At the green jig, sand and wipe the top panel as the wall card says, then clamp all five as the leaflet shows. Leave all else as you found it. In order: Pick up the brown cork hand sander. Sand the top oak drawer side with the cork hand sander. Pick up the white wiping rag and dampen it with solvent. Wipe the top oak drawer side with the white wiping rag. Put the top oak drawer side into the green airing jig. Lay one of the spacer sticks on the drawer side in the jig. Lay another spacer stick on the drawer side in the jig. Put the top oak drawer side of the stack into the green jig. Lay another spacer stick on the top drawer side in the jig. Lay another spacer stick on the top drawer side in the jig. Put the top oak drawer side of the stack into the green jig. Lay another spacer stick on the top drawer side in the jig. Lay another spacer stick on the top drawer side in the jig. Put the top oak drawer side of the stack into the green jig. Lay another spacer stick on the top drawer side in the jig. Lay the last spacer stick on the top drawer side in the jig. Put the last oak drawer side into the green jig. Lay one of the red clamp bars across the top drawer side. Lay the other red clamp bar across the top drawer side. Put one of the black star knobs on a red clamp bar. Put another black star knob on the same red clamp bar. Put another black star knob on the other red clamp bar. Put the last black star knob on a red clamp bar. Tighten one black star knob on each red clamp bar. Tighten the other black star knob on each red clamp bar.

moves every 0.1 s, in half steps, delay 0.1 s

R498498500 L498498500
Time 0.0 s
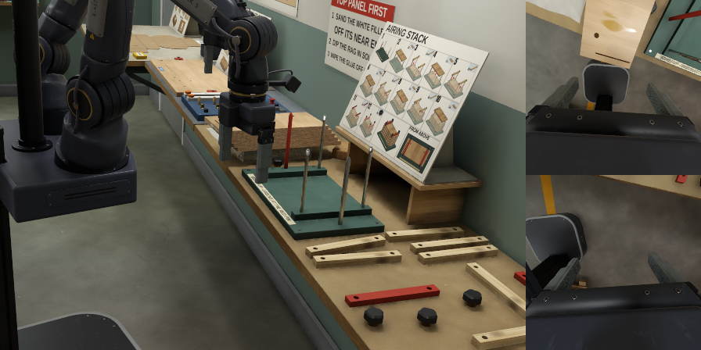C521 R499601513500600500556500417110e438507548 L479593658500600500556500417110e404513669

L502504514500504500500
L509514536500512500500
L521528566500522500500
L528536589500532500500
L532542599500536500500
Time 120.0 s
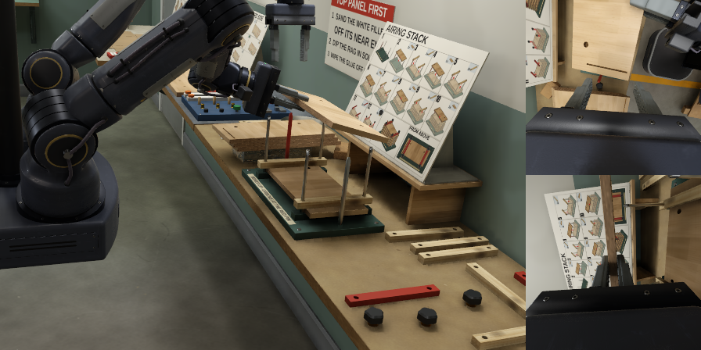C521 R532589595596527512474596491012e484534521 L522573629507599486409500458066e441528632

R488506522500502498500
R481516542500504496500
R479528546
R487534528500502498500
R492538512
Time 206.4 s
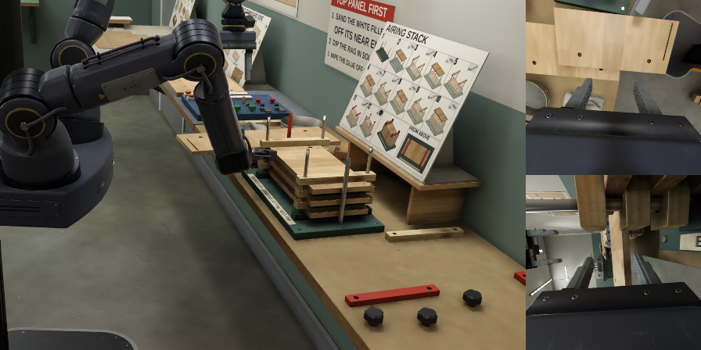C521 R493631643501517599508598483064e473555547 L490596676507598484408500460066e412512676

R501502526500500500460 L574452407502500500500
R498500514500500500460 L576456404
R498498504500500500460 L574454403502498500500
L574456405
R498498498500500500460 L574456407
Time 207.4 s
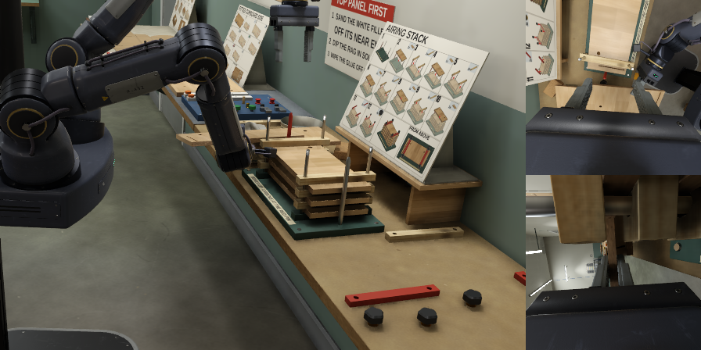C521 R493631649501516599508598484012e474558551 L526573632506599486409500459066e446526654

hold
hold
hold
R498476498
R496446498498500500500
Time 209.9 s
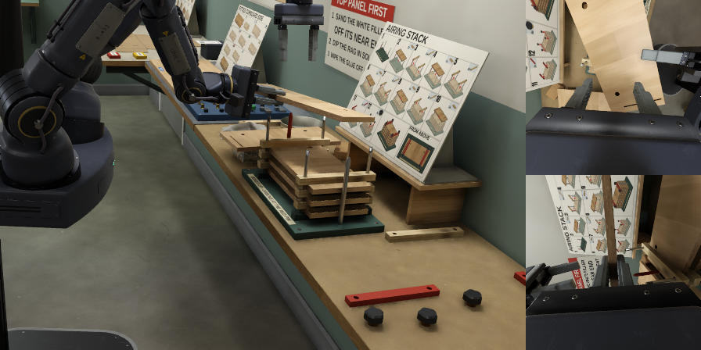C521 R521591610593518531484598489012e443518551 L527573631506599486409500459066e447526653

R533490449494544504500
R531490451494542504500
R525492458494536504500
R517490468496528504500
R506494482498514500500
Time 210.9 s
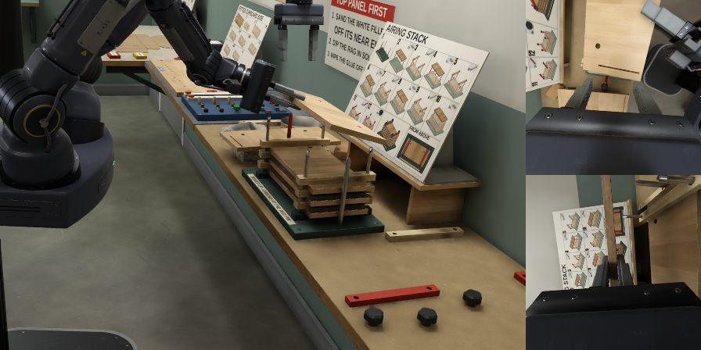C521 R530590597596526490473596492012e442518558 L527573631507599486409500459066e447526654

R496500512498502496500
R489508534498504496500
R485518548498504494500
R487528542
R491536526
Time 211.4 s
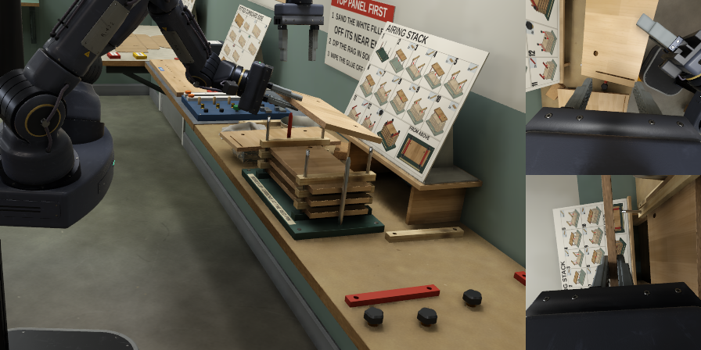C521 R529592602596524488475596491012e443521564 L527573631507599486409500459066e447526654

R496534510
R498536502
R500536498
R500538498
R500540500
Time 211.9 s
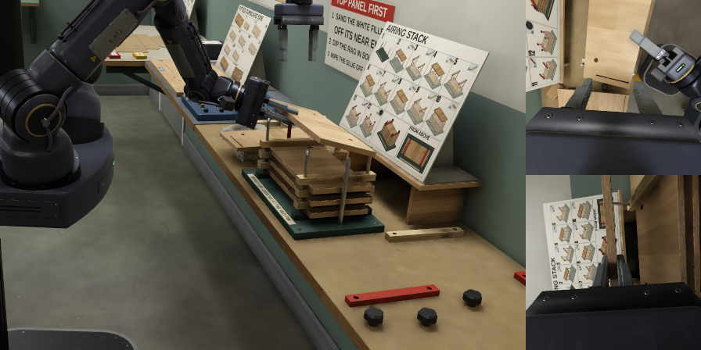C521 R528603606596523488476597491012e449528571 L527573631507599486409500459066e447526654

R500538500500500496500
R500532498502500492500
R498526498502500490500
R498524498504500486500
R498520500504500484500
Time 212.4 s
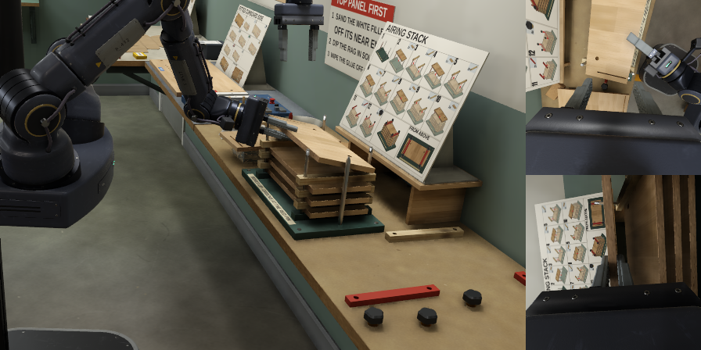C521 R528612606597519488480598493012e453535577 L527573631507599486409500459066e447526654

R498520498504500484500
R498518498504500484500
R498520498506500484500
R498516498504500486500
hold
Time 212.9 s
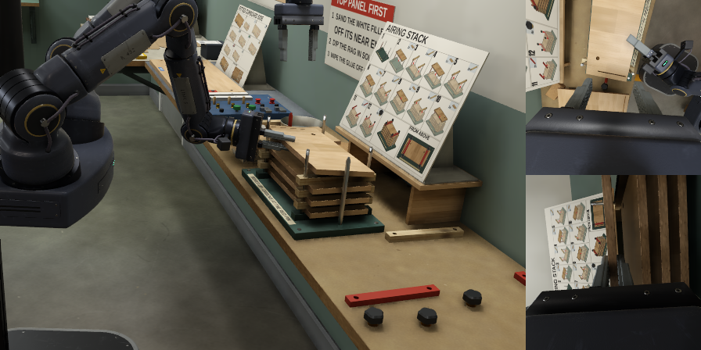C521 R528618606599507488492600497012e456543582 L527573631507599486409500459066e447526654

hold
hold
hold
R498498500500500498523
hold
hold
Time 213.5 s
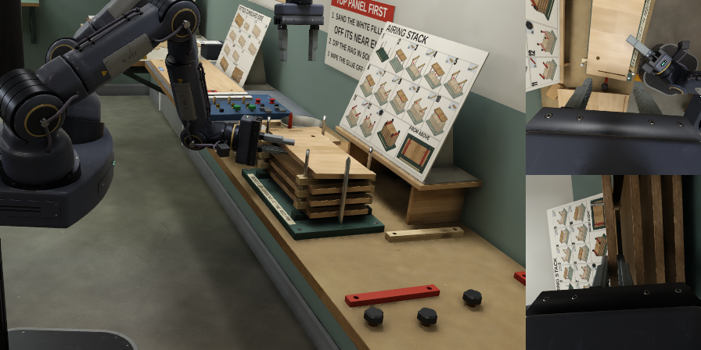C521 R528619606599505488495600498012e456545583 L527573631507599486409500459066e447526654

hold
R498498498500500500500
hold
hold
hold
R476500502 L482506518502490502500
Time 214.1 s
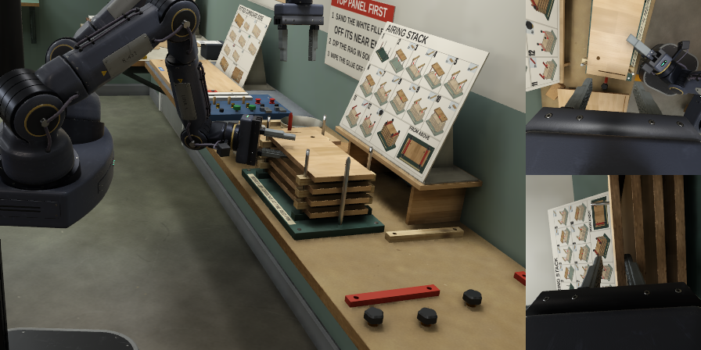C521 R528619606599505488495600498034e456545583 L527573631507599486409500459066e447526654

R452498503500498500500 L463514539502478502500
R434496505500492500500 L443522565502466502500
R434488499500486500500e478476506 L428528579502458504500
R452462479500468500500e477448470 L422532586504454506500
R473432455500454500500e480420420 L420532588504452506500
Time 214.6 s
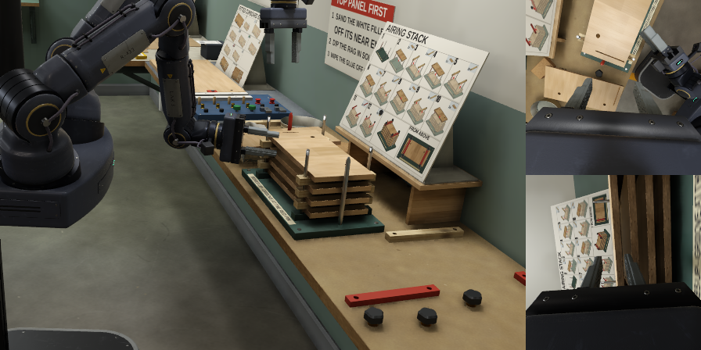C521 R515617607600505496495600498035e452538583 L515579645507599489423499437066e431516663

R489418434498446502500 L418532588504450506500
R498426426492450506500 L420532586504452506500
R510466420478468514500 L420534588504452506500
R520506416466486519500 L418534592504450506500
R526532421460496521500 L416534594504450506500
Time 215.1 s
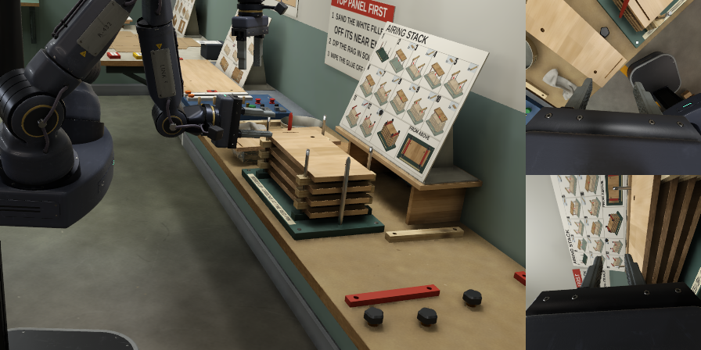C521 R515603589594514532490598485035e444519553 L494588669506600495458498409066e413510670

R526538425460500521515 L420534590504452506500
R526540423458498523500e484488480 L420532586504454508500
R524538424460494523500 L426528579502458506500
R522534424462492523500 L443522561502466504500
R522532420461490525500 L459516543502476504500
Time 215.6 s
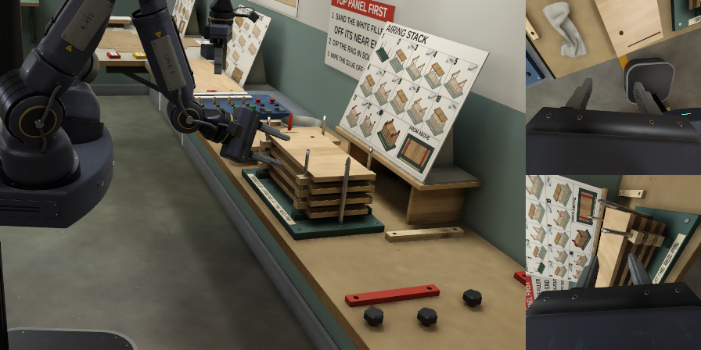C521 R521612572588540526475585453050e441516547 L476596690502600499495499400066e404509673

R522530420463486527500 L480508520502488502500
R520526416463484527500 L492502506
R516520418467484525500
R514516422471484525500
R511510428478484524500
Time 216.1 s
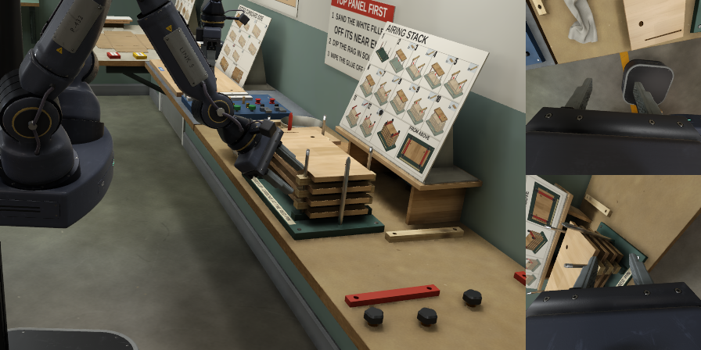C521 R527620551573566519466558426050e441516534 L471598696500600500506500400066e402509673

R509502434482486520500
R507496442486488516500
R505496446488486516500
R505496434486482522500
R504488410481476528500
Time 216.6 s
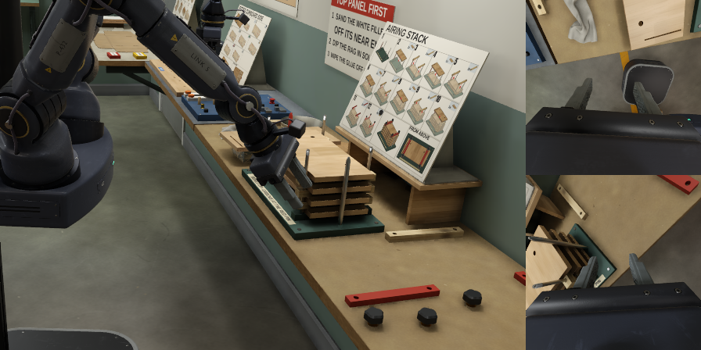C521 R530621534558580515468538413050e438524507 L471598695500600500506500400066e402509673

R500478396483472534500 L498498500
R494468392487470536500
R486458394491468536500
R478450400493468534500
R472440401495468534500
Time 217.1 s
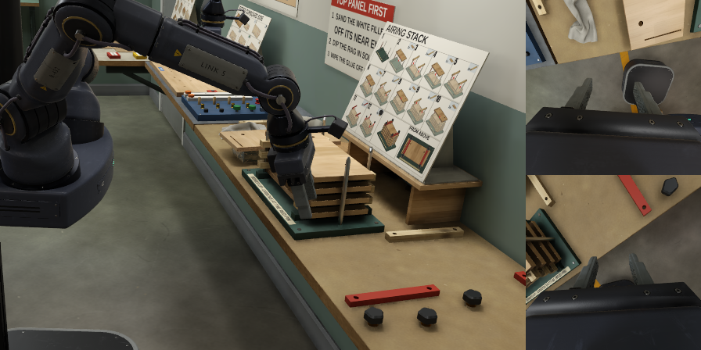C521 R529613505526596514485519403050e439535492 L471598695500600500506500400066e402509673

R468438415499470532500
R483476448501476526500
R504530486502484518500
R518560514500492510500
R518554520
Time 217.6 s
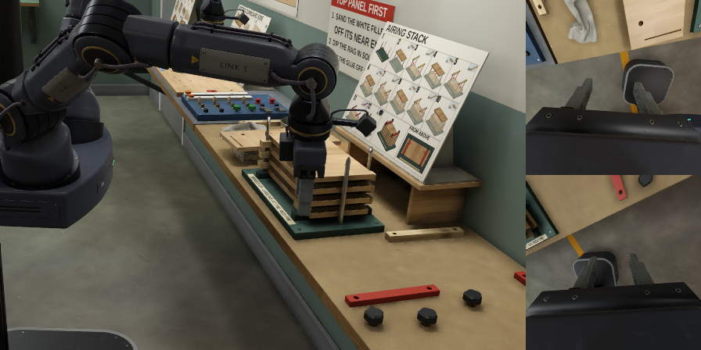C521 R526607491502598518502518402050e447543492 L471598695500600500506500400066e402509673

R510528514
R504510506
hold
hold
hold
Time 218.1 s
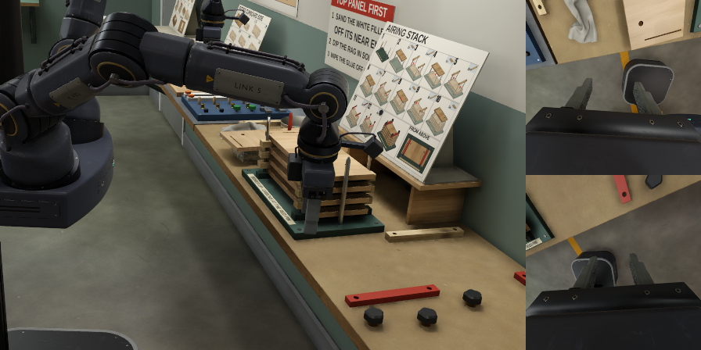C521 R529615494500598518502518402050e451547493 L471598695500600500506500400066e402509673

hold
hold
R498498502 L500500502
hold
L498500502
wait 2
B502500502
B511502511
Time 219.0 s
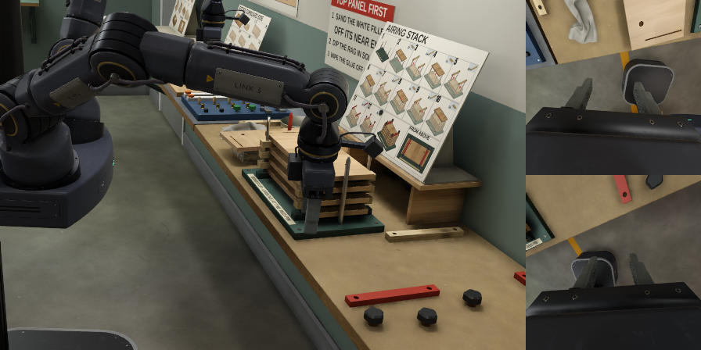C521 R529615494500598518502517402050e451547493 L471598696500600500506500400066e402509673

B526505524
B540509536
B552511547
B557512552
B558513554
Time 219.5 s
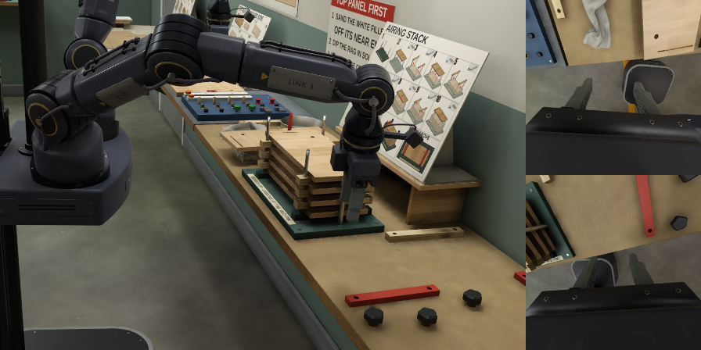C521 R557615518498598518514518403050e485547511 L476598711500600500518500402066e412509682

B553512550
B545510543
B534507532
R494498498 B518504516
hold
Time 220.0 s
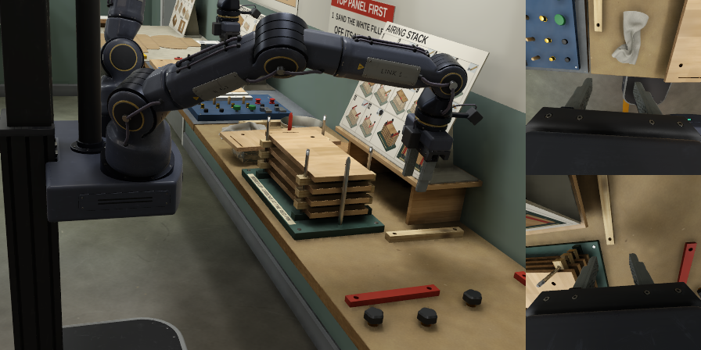C521 R589615554495598517528517406050e515547532 L480598733500600500533500405066e419509692

hold
hold
hold
hold
hold
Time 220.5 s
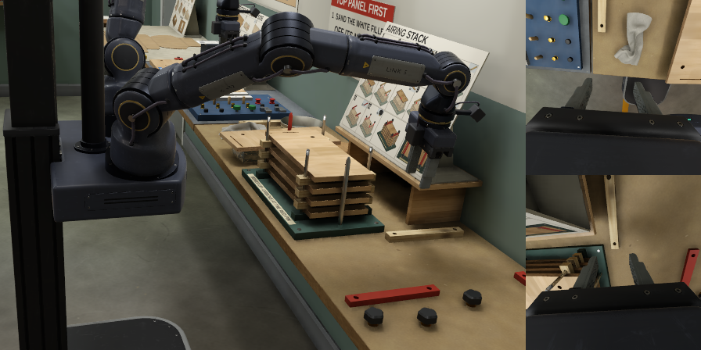C521 R589615554496598517529518406050e515547532 L480598733500600500533500406066e419509693

hold
R496524504500500500482
R496554508
R496588514
R496602516
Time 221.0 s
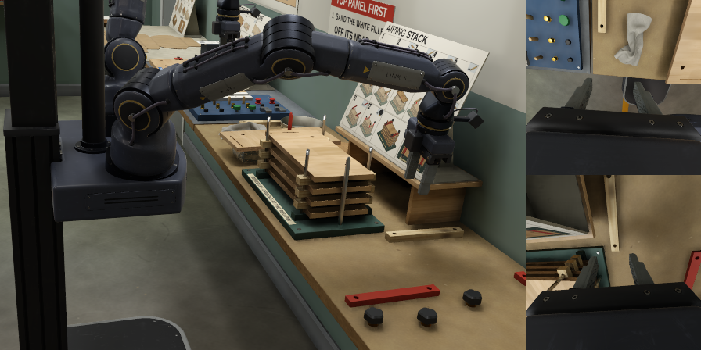C521 R589622555495598517529518406050e516550531 L480598733500600500533500406066e419509693

R494602516
R494590514500500500500
R494570510
R496550508
R498534504
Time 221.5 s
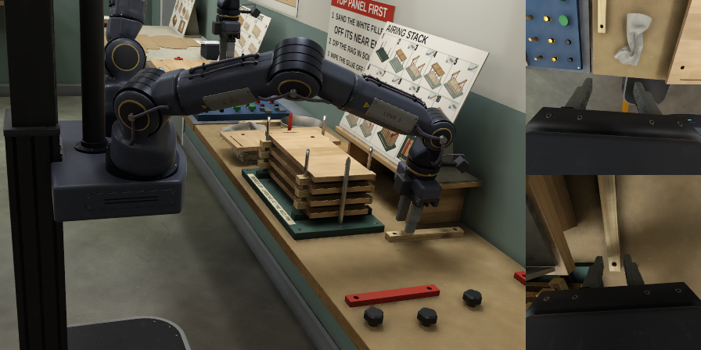C521 R588645559495598517529518406032e520558532 L480598733500600500533500406066e419509693

R498526500498500498496
R500516492490500496500
R504506486482500494500e504494512
R504498482478500494500e502488516
R504496482478500494500e500486516
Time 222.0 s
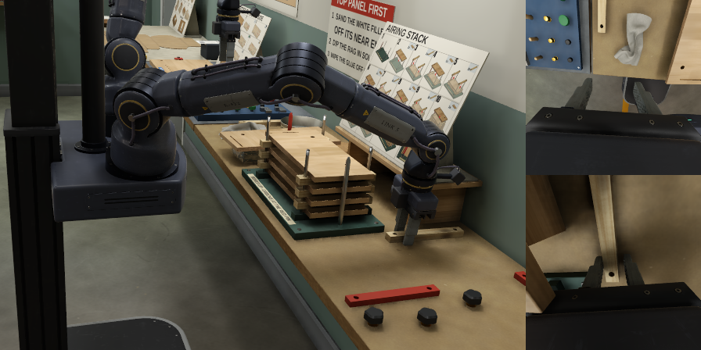C521 R588651558497599510529511405032e521560533 L480598733500600500533500406066e419509693

R500498490486500496472
hold
hold
hold
hold
R498476498
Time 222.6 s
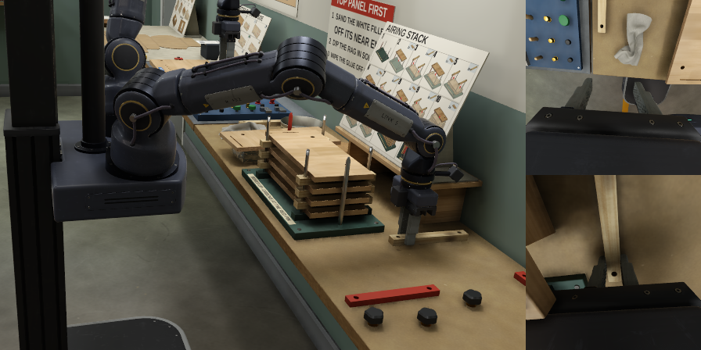C521 R589651555500600500529500404021e521558535 L480598733500600500533500406066e419509693

R498448498
R500414500
R498398502
R498386502
R498380500
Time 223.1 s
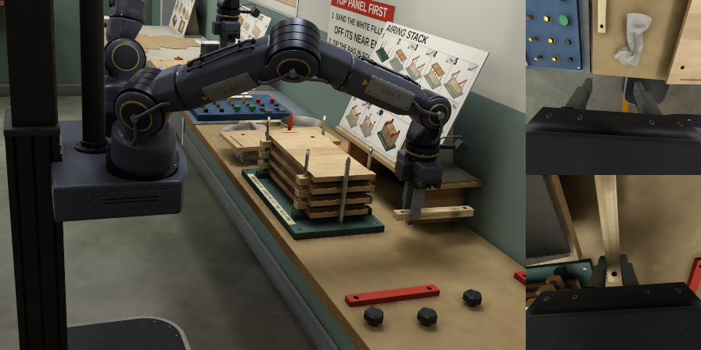C521 R589633555500600500529500404021e518550535 L480598733500600500533500406066e419509693

R496380500
R492380498
R474388495500500500500e468458497
R454396489500500498500
R426424481500500498500
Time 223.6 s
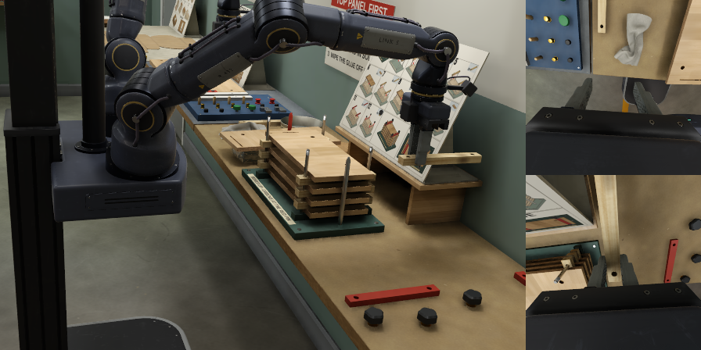C521 R584600554501600500529500404021e508535536 L480598733500600500533500406066e419509693

R402446476502498498500
R388476476502498498500
R386492476502498496500
R388500480502498494500
R400500490502496494500
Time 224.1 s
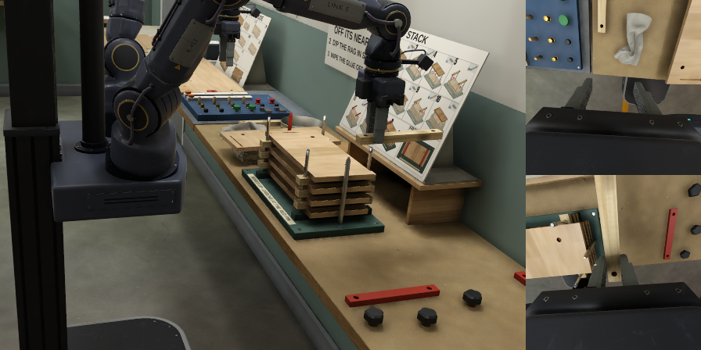C521 R560593549504600501530500405021e486519531 L480598733500600500533500406066e419509693

R430508501502496494500
R462516509502498494500
R484514508
hold
hold
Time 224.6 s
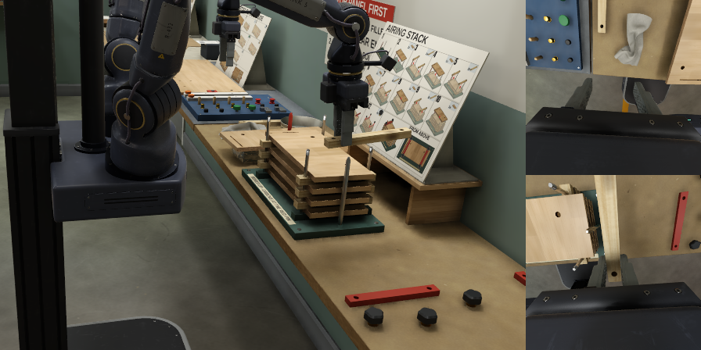C521 R547596549509600503532500405021e470512533 L480598733500600500533500406066e420509693

hold
R488502522500498502500
R475508548500498506500
R463512573498498510500
R456516585496500510500
R461524571496500508500
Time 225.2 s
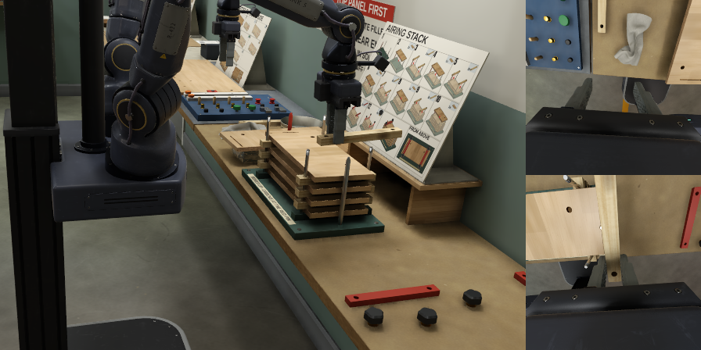C521 R542598560504600502533500406021e472512534 L480598733500600500533500406066e419509693

R471528547500500506500
R486530524
R494526508
R498524500500500500500
R498520498e514510492
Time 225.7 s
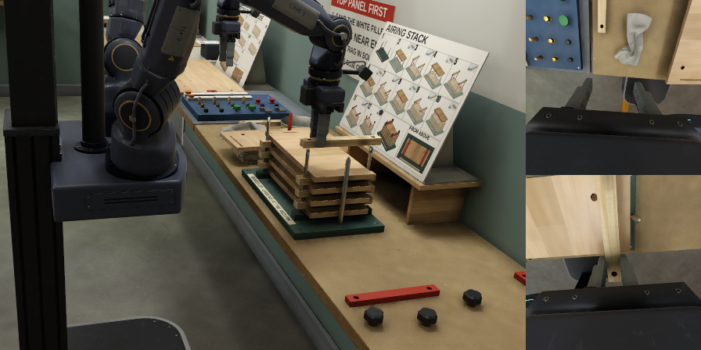C521 R537605569500600501533501406021e475513534 L480598733500600500533500406066e419509693

R498512500
hold
hold
hold
R498518498
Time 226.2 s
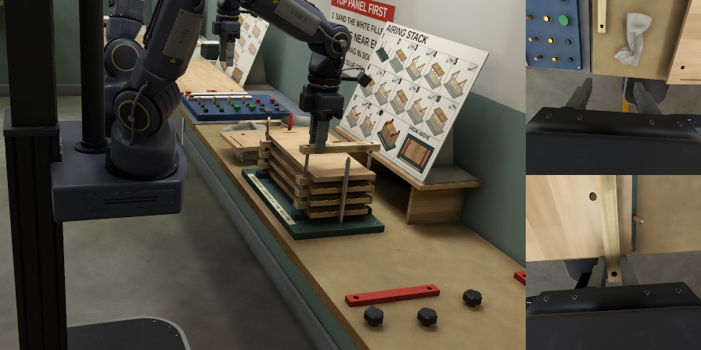C521 R537608570500600501533500406021e477514533 L480598733500600500533500406066e419509693

R498536498
R498540500
R498534500
R498528500
R498522500500500500515
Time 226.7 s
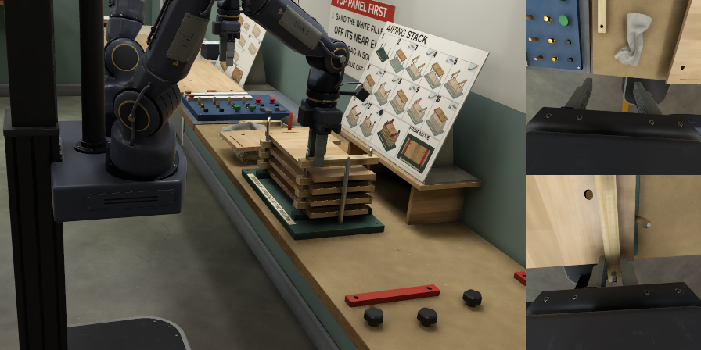C521 R537616569500600500533500406021e481516533 L480598733500600500533500406066e419509693

R498512500
hold
hold
hold
R498498498
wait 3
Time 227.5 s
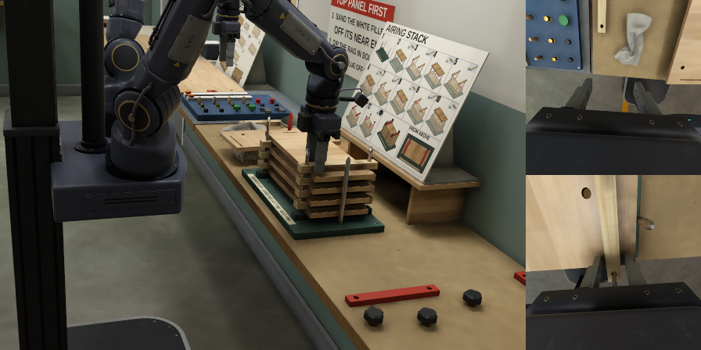C521 R537618569500600500533500406036e483517532 L480598733500600500533500406066e419509693

R498472500 L518516514500500500484
R498444498 L537534529
R504418486 L557554545
R509410468 L573566557
R517434436 L577572560
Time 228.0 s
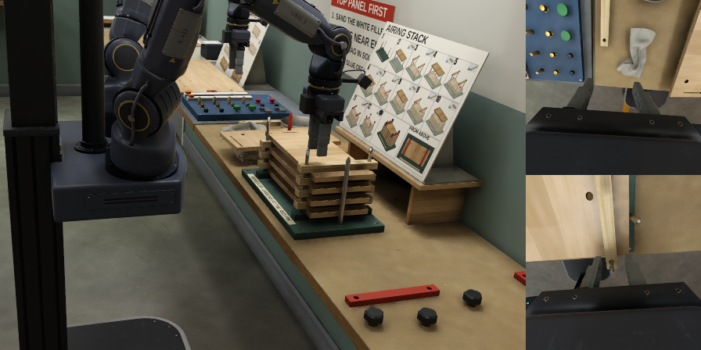C521 R538604566500600500533500406036e474513533 L491608742500600499533500406050e435515699

R524464410 L575570558
R522484414 L559554545
R515490438 L541536531
R507494466 L522518518
hold
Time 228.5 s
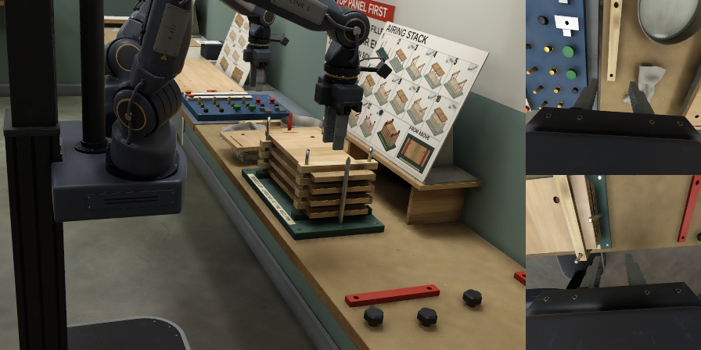C521 R543598550500600501533501406036e471512532 L504621752500600499533500406050e450526707

hold
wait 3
L498500500
R500500500
hold
hold
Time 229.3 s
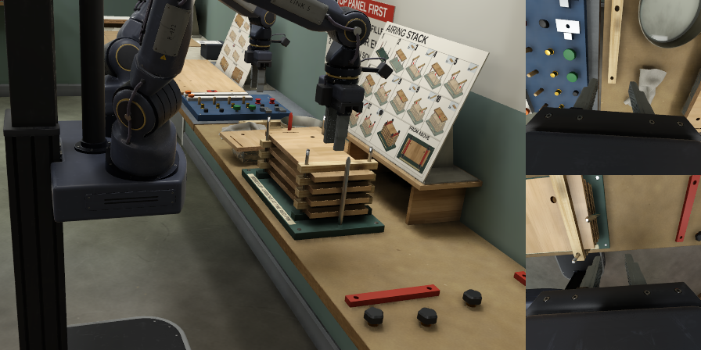C521 R543598549500600500533500406036e472513532 L505622752500600500533500406050e451527708

hold
L500520500500500500494
L500546500
L500574500500498500500
L502582502
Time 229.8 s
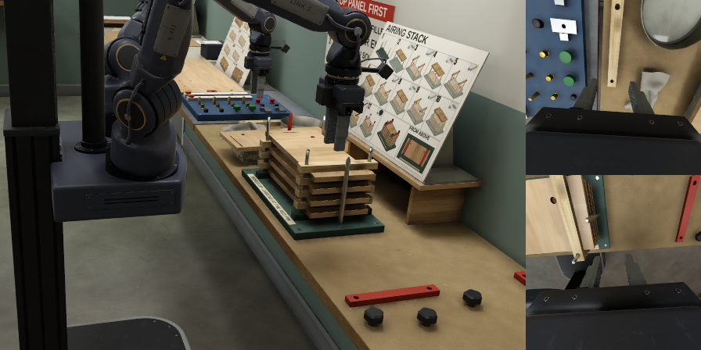C521 R543598549500600500533500406036e472513532 L505630753500600500533500406048e454530710

L502582500500498500500
L500570500
L500552500
L500540500
L498530500
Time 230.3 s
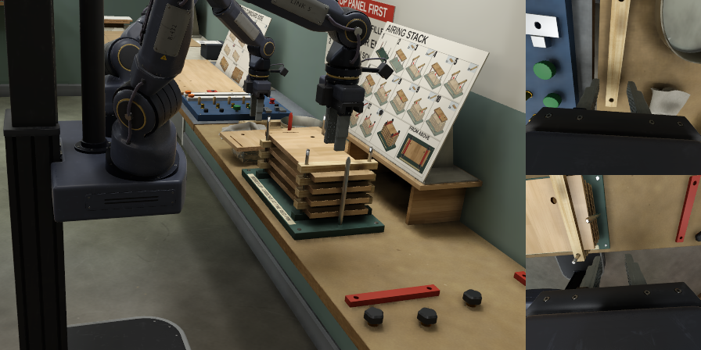C521 R543598550500600500533500406036e472512532 L506647753500600500534500406044e459538713

L498520500502500500460
L498512498500500500460
L500504498500500500460
hold
L498498500500500498471
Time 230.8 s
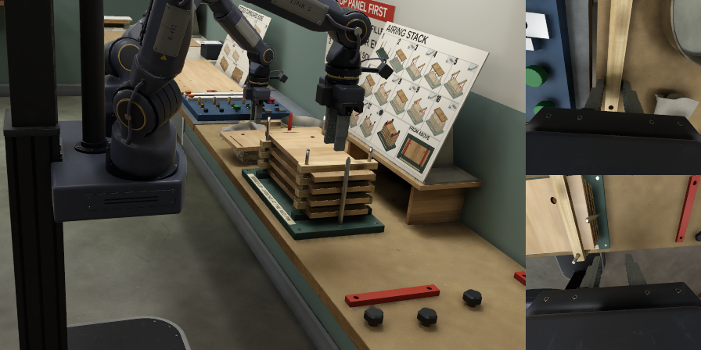C521 R543598550500600500533500406036e472512532 L506651753499600500534500406022e460541714

L498498500
hold
hold
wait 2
L498472498
L500444494
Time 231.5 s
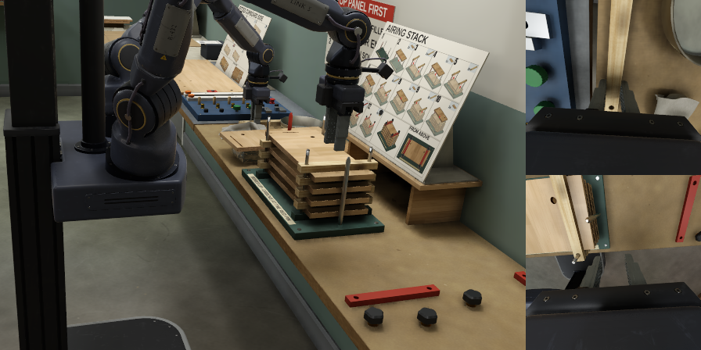C521 R543598550500600500533500406036e472513532 L505649753500600500534500406021e460540714

L502418476
L503408452
L507408428502500498500
L510412414
L510414408
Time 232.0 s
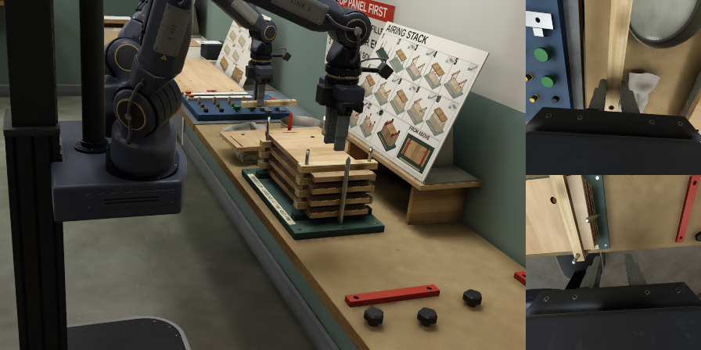C521 R543598549500600500533500406036e472512532 L507627739502600501534501406021e452524703

L510414408500500498500
L508414408
L508416406500502498500
L510422404500502498500
L512428398500500498500
